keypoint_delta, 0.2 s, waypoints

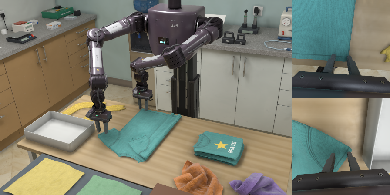R -283 947 1409, 1 100 0, -92 1 38, 34. L -68 961 1656, 0 100 0, -88 0 47, 32. Base. Camera 985, -2 47 88, 100 5 0

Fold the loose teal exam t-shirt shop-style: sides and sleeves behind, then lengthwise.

R495513503500500499500500499 L500503500499500499499500499 B500500500
